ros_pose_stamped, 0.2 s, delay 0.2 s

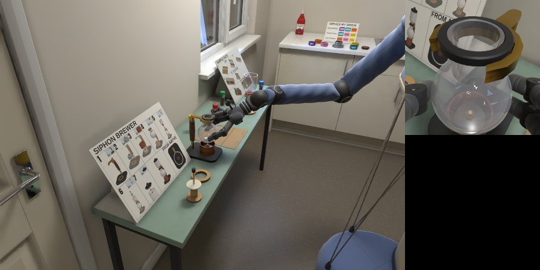R 870 159 122, 69 49 -53, 58 -82 -1, 82, tips 0 -54 176, 15 50 178, -15 51 178. Base. Camera 423 1225 775, 36 -79 -50, -91 -41 0
pose: {position: {x: 0.8703, y: 0.1593, z: 0.1224}, orientation: {x: -0.836, y: -0.263, z: -0.459, w: 0.148}}
gripper: {position: 0.0821}
thumb: {thumb_x: 0.0000, thumb_y: -0.0543, thumb_z: 0.1765}
index: {index_x: 0.0152, index_y: 0.0499, index_z: 0.1779}
middle: {middle_x: -0.0152, middle_y: 0.0508, middle_z: 0.1778}
base: {forward: 0.0000, left: 0.0000, turn_left: 0.000}

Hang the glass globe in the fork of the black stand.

pose: {position: {x: 0.8695, y: 0.1590, z: 0.1225}, orientation: {x: -0.836, y: -0.263, z: -0.459, w: 0.147}}
gripper: {position: 0.0948}
thumb: {thumb_x: 0.0000, thumb_y: -0.0615, thumb_z: 0.1764}
index: {index_x: 0.0152, index_y: 0.0582, index_z: 0.1780}
middle: {middle_x: -0.0152, middle_y: 0.0590, middle_z: 0.1779}
